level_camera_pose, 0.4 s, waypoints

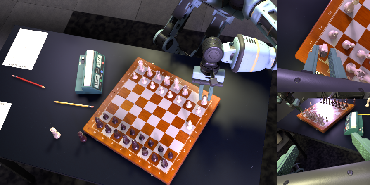R -227 968 1119, 28 39 -88, -95 -1 -31, 110. L 155 1165 600, -8 92 -39, -98 0 21, 22. Base. Camera 1232, -7 88 47, 100 8 0
R443742530528539412405499469110 L539791400492592461402500521022 B500500500

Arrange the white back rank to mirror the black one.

L538786400491592461403500522022
